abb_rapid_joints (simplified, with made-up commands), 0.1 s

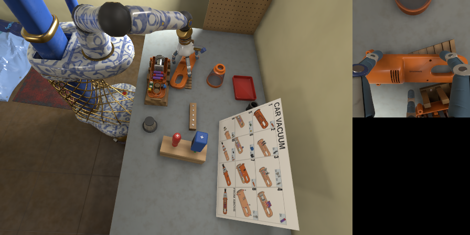R joints 54 57 74 114 -75 59 -167, 523 -16 830, 18 -4 -98, -74 -67 -11, 131, tips 0 -74 146, 64 37 146, -63 36 147. Torso joints 471. Base. Camera 433 -708 1582, 6 44 -90, 100 4 8
MoveAbsJ [53.9,57.4,73.9,114.4,-75.1,59.4,-166.7], v10, fine, tool0;
g_MoveTo 130.9;
Set_thumb [0.0,-73.9,146.3];
Set_index [63.6,36.9,146.5];
Set_middle [-63.3,36.3,147.0];
Set_torso [470.6];
Set_base [0.0,0.0,0.0];

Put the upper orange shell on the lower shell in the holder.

MoveAbsJ [52.7,59.0,71.6,114.1,-77.4,58.2,-165.4], v150, fine, tool0;
g_MoveTo 131.1;
Set_index [63.9,37.1,146.4];
Set_middle [-63.6,36.4,146.9];
Set_base [0.0,0.2,0.0];
